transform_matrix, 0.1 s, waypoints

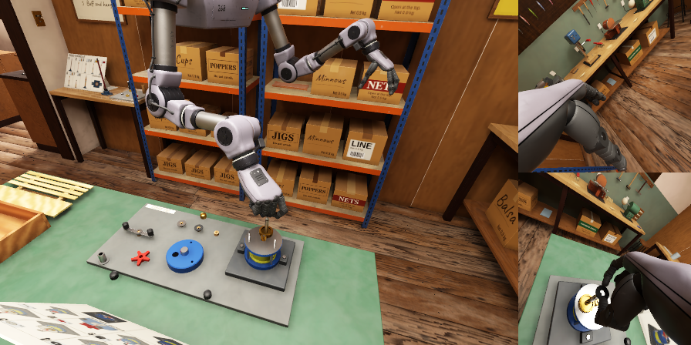R 465 -363 162, 3 0 -100, 98 -22 3, 11, tips 15 28 108, 22 63 110, 5 45 64, -12 41 58, -28 39 52. L 531 326 354, 0 0 -100, -100 0 0, 96, tips 15 12 123, 26 -105 124, 5 -106 125, -16 -106 122, -40 -102 103. Base. Camera 708 -795 612, -45 71 -55, 83 55 4
right matrix: 0.220 0.975 0.027 0.465 0.975 -0.220 0.001 -0.363 0.007 0.026 -1.000 0.162; gripper: 0.011; thumb: 0.015 0.028 0.108; index: 0.022 0.063 0.110; middle: 0.005 0.045 0.064; ring: -0.012 0.041 0.058; little: -0.028 0.039 0.052
left matrix: 0.000 -1.000 0.001 0.531 -1.000 0.000 -0.001 0.326 0.001 -0.001 -1.000 0.354; gripper: 0.096; thumb: 0.015 0.012 0.123; index: 0.026 -0.105 0.124; middle: 0.005 -0.106 0.125; ring: -0.016 -0.106 0.122; little: -0.040 -0.102 0.103
base: 0.000 0.000 0.000

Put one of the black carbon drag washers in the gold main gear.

right matrix: 0.219 0.975 0.026 0.465 0.976 -0.219 -0.007 -0.362 -0.001 0.027 -1.000 0.156; gripper: 0.000; thumb: 0.016 0.032 0.107; index: 0.022 0.061 0.108; ring: -0.011 0.042 0.058; little: -0.027 0.039 0.053
left matrix: 0.001 -1.000 0.001 0.531 -1.000 -0.001 -0.001 0.326 0.001 -0.001 -1.000 0.355
